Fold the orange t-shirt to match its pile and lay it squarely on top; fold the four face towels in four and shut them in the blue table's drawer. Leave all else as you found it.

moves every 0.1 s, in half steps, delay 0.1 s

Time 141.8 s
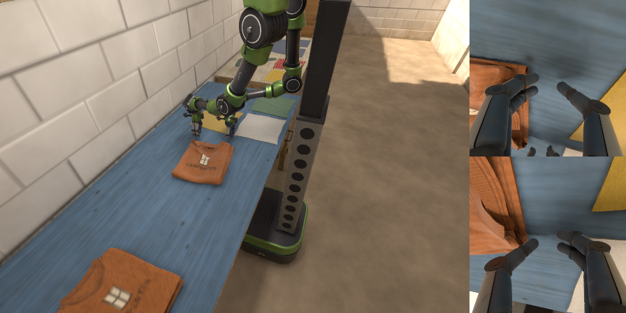C542 R492720547497599488525513596028t500477645i512522646m488522647e581641564 L442720560497599487525513596028t500523646i512478647m488478647e496632492

R504470511 L504470511
R503458507 L503458507502500500500
R503456505 L505454505
R503454505 L503454505
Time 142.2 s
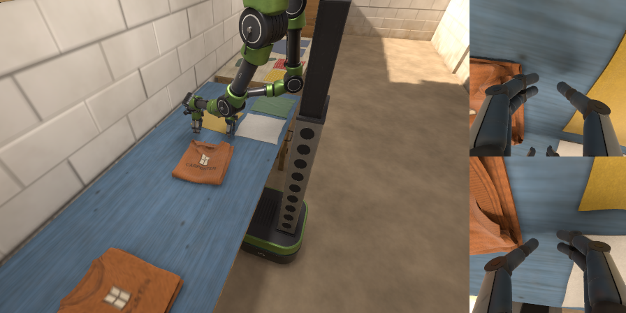C542 R493714550498600492525509596028t500477645i512522646m488522647e583640564 L443715562498600492525509596028t500523646i512478647m488478647e498633491

R502454500 L502452500
R496446485502504500500 L496446477503500505500
R493440469504506501500 L489440452507500507500
R491434456506508503500 L486436433508500511500
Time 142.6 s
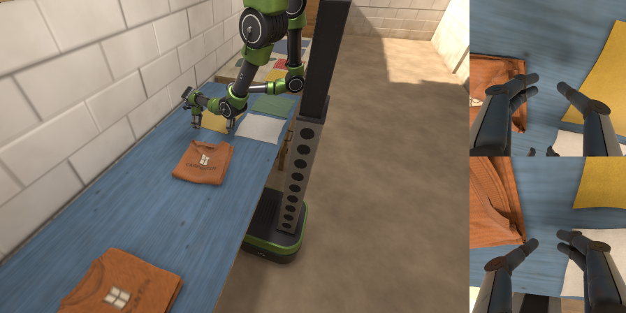C542 R493706549497600492526508596028t500477645i512522646m488522647e584640564 L442705561496600493525508596028t500523646i512478647m488478647e501635487

R492434450506508503500 L483434427510500512500
R492434450506510503500 L483434427510500512500
R490434450506510503500 L483434427510502512500
R489434452506510503500 L483434428508502511500
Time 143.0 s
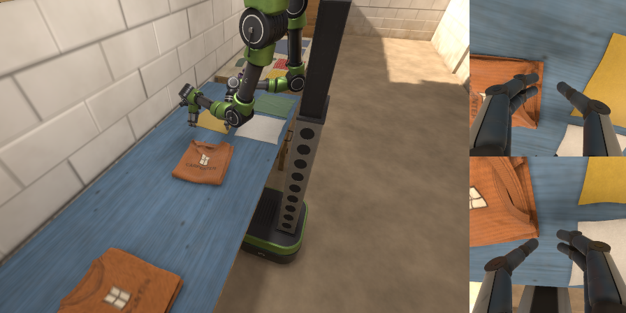C542 R491694541495600496531505595028t500477645i512522646m488522647e585640567 L439694549489599499525503597028t500523646i512478647m488478647e508639477

R489434452506508503500 L483434427508502513500
R489432452506510503500 L483434427508500511500
R489432452506510503500 L483434427508500511500
R490432450506510503500 L483434428508500511500
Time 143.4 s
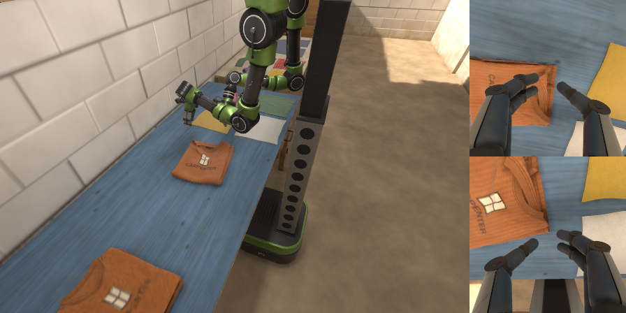C542 R489682533494600500537502593028t500477645i512522646m488522647e581641569 L436682536482598505526500597028t500523646i512478647m488478647e514641470

R491438454506508503500 L484438433508500511500
R493456467 L489458452
L496478475503500505500
hold
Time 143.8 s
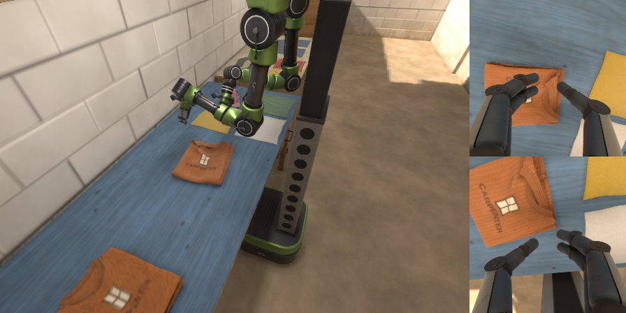C542 R487672526492600504541500591028t500477645i512522646m488522647e576641568 L433672526476597510526496597028t500523646i512478647m488478647e517641467

L502502500
hold
L502508498t500496500i500504500m500504500
L506538489497500493500t500495500i500505500m500505500
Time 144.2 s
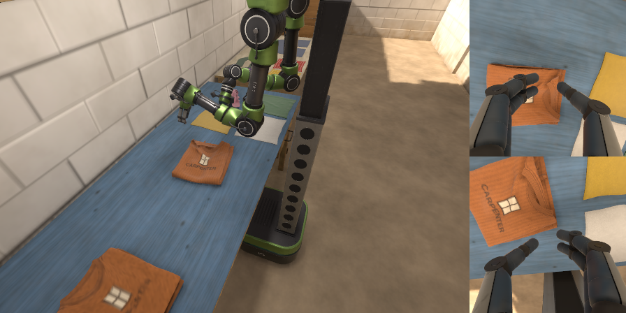C542 R487672525492600503541500591028t500477645i512522646m488522647e576641568 L433672526476597510526496596028t500523646i512478647m488478647e517641467

L512572478494500487500t500495500i500505500m500505500
L517600468491500480500t500495500i500505500m500505500
L517608466491500480500t500497499i500502499m500502499
L518608464491500480500t500492497i500506498m500506498
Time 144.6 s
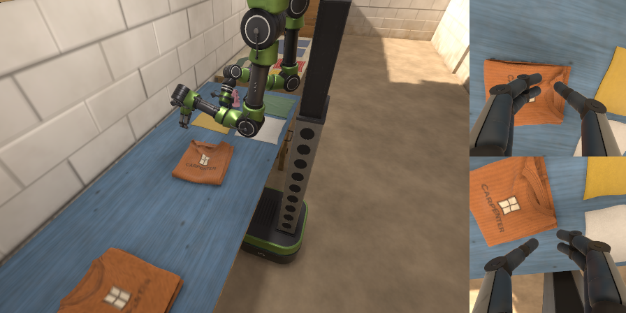C542 R487672525492600503541500591028t500477645i512522646m488522647e576641568 L435684522484598507526498597016t500517646i512484647m488484647e518641466

L518608464493500481500t500498499i500502499m500502499
L519608467493500481500t500495498i500504499m500504499
L517604468493500481500t500493497i500506498m500506498
L514586478494500487500
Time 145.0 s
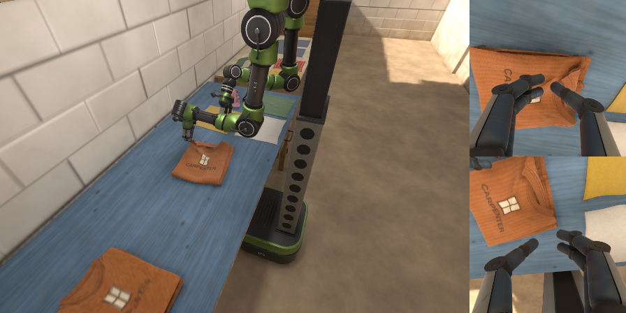C542 R487672525492600503541500591028t500477645i512522646m488522647e576641568 L438703516496600502526499597007t500512643i512488645m488487645e516641467

L508566489t500506503i500496502m500496502
L504552499t500508504i500495503m500495503
L504546503i500495502
L504546503
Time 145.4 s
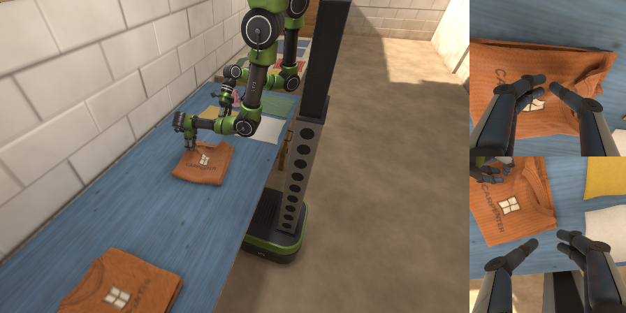C542 R487672525492600503541500591028t500477645i512522646m488522647e576641568 L440714514500600500526500597010t500514645i512487646m488487646e514641467

L503544505
L506532513
L508516526
L511506534
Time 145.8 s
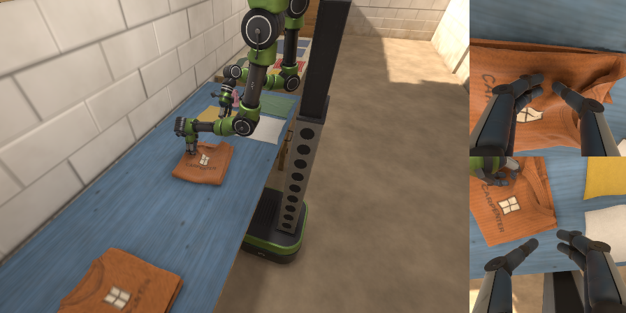C542 R487672525492600503541500591028t500477645i512522646m488522647e576641568 L440721515500600500525500597012t500515645i512486646m488486647e513641468

L512502538
L513502536
L513502536
L511502536
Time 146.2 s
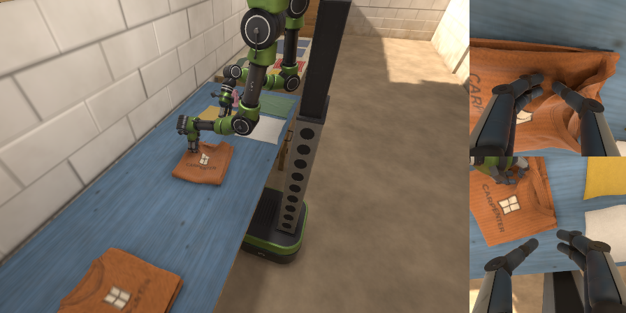C542 R487672525492600503541500591028t500477645i512522646m488522647e576641568 L442721522500600500526500597012t500515645i512486646m488486647e512640469

L513502536
L512502538
L513502536
L513502536
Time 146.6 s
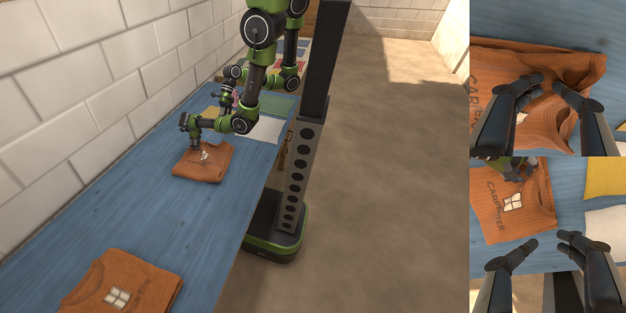C542 R487672525492600503541500591028t500477645i512522646m488522647e576641568 L444721528500600500526500597012t500515645i512486646m488486647e511640471

L511502534
L508502526
hold
hold
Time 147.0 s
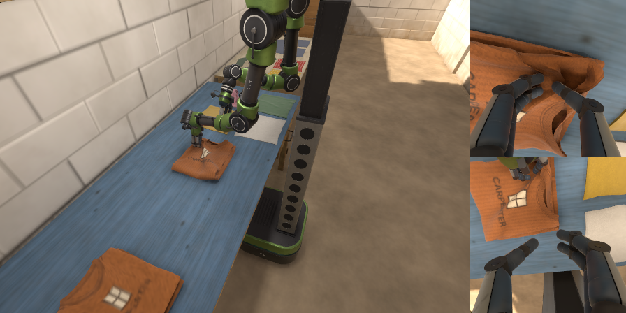C542 R487672525492600503541500591028t500477645i512522646m488522647e576641568 L446721534500600500526500597012t500515645i512486646m488486647e511640472

L502502500
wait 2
L502486500
L502470500
L502458500t500501500
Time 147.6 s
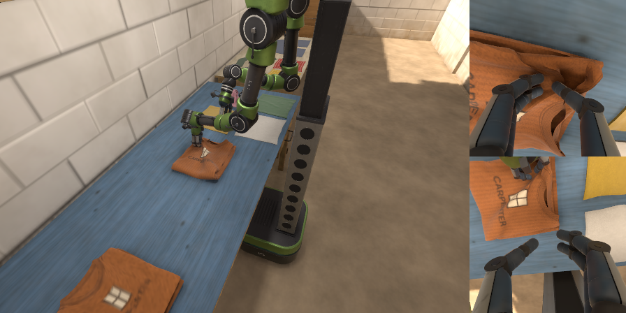C542 R487672525492600503541500591028t500477645i512522646m488522647e576641568 L446720534500600500526500597012t500515645i512486646m488486647e511640472

L502454498
L500454498
L498452498
L481442495503500507500t500499500
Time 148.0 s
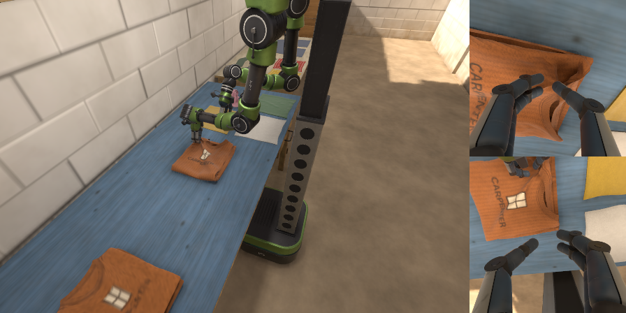C542 R487672525492600503541500591028t500477645i512522646m488522647e576641568 L446712534500600500526500597013t500516645i512486646m488486647e513640471

L461430492506500513500
L445420489507500519500
L441416487507500519500
L439416486507500519500
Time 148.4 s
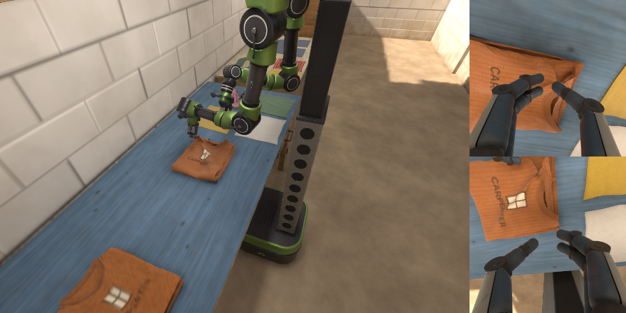C542 R487672525492600503541500591028t500477645i512522646m488522647e576641568 L439700532492600504526499597012t500515645i512486646m488486647e513641470

L439416486507500519500
L439416488507500519500
L445420489507500519500
L461444492506500515500
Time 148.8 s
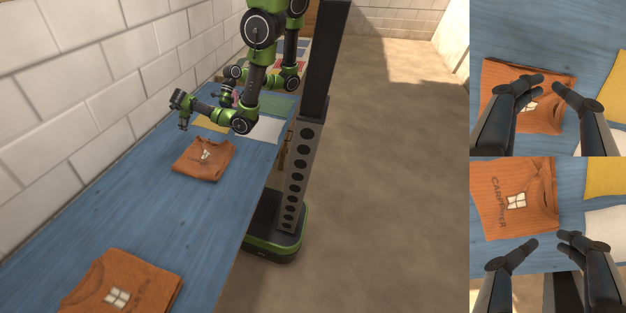C542 R487672525492600503541500591028t500477645i512522646m488522647e576641568 L428685530481598508526497597012t500515645i512486646m488486647e510640470

hold
hold
hold
hold
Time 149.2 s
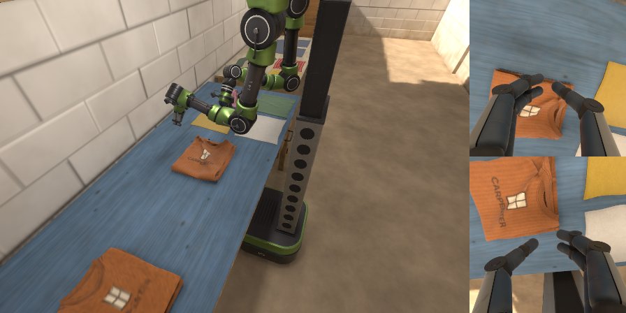C542 R487672525492600503541500591028t500477645i512522646m488522647e576641568 L424679530476596510526497596012t500515645i512486646m488486647e510640470

B499501499
B495504494
B489510488
B482516481
B476521476
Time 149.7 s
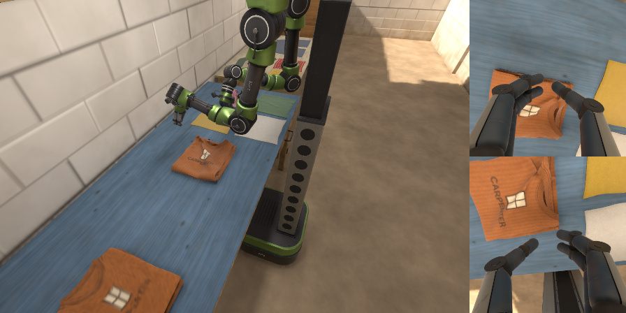C542 R489672524493600503543500590028t500477645i512522646m488522647e580641563 L426679530476597510528497596012t500515645i512486646m488486647e511640467

B471526470
B467530464
B462535458
B458539454
